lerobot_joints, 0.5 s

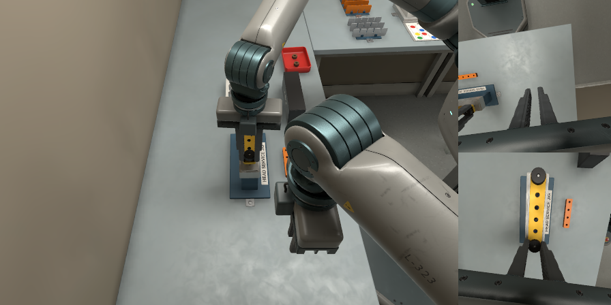R joints 122 3 -123 79 -51 70 155, 635 37 142, 0 0 -100, -100 10 0, 25. L joints 122 48 -102 102 113 -97 53, 564 286 240, 0 -1 -100, 0 100 -1, 16. Torso joints 551. Base. Camera 647 477 729, 5 -61 -79, -100 -1 -5
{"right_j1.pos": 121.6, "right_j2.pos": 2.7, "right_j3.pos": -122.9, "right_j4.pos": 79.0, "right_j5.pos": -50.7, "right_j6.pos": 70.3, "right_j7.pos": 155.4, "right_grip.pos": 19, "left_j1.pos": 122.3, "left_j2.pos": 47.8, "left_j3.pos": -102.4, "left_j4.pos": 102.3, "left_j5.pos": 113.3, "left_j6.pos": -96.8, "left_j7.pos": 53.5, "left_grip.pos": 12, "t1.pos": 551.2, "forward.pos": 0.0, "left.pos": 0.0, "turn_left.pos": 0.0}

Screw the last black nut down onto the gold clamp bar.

{"right_j1.pos": 114.7, "right_j2.pos": 6.6, "right_j3.pos": -110.7, "right_j4.pos": 79.4, "right_j5.pos": -62.4, "right_j6.pos": 78.2, "right_j7.pos": 86.5, "right_grip.pos": 28, "left_j1.pos": 122.2, "left_j2.pos": 47.8, "left_j3.pos": -102.4, "left_j4.pos": 102.4, "left_j5.pos": 113.2, "left_j6.pos": -96.7, "left_j7.pos": 53.5, "left_grip.pos": 12, "t1.pos": 551.5, "forward.pos": -0.1, "left.pos": -0.1, "turn_left.pos": 0.0}
